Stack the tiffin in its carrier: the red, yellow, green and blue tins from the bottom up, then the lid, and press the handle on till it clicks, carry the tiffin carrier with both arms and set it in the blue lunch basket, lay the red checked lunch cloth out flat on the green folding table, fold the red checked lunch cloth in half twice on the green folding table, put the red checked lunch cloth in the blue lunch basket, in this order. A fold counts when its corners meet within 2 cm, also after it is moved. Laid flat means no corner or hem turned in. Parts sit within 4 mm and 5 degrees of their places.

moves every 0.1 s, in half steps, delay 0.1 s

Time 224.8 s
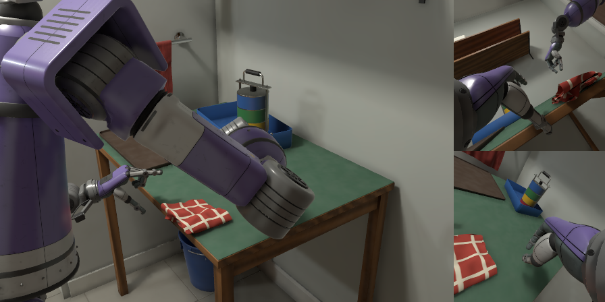C525 R507643508504599517526483595005t515532624i516560626m507544574r490540566e515594403 L443660527586547519454588489073t522513623i515394623m506457579r490460571e343605508

Lr500500495
hold
hold
R502500496502500499500 L499502498502500499500i500502501
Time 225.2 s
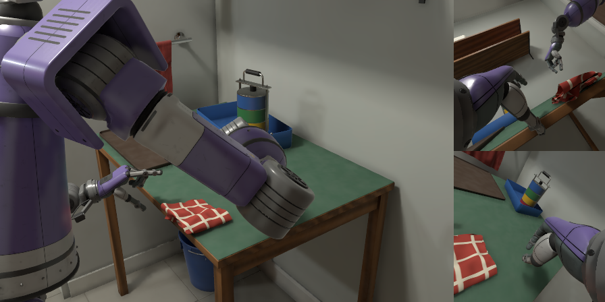C525 R507643508504599517526483595005t515532624i516560626m507544574r490540566e515594403 L443660527586547519454588489072t516512623i515394623m506456574r490460567e343605508

R507504481507496499500 L498504486502498496500t499494501i500512502
R517512459511492498500 L498510467503494492500t500489502i500518502
R529522430520486498500 L498516443504488486500t500487501
R536526407527480497500 L498522428505484482500t500488500i500503500
